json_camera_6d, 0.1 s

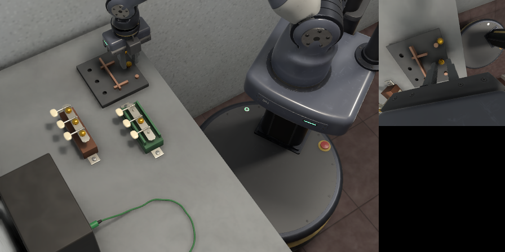R -158 -171 1344, -4 51 86, 84 -44 30, 25. Camera 1116, 4 -51 -86
{"arm": {"position": [-0.158, -0.171, 1.344], "rotation": [-0.537, -0.736, 0.412, 0.842, -0.444, 0.305], "gripper": 0.025}}

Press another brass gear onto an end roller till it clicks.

{"arm": {"position": [-0.158, -0.168, 1.350], "rotation": [-0.537, -0.736, 0.413, 0.843, -0.443, 0.306], "gripper": 0.025}}
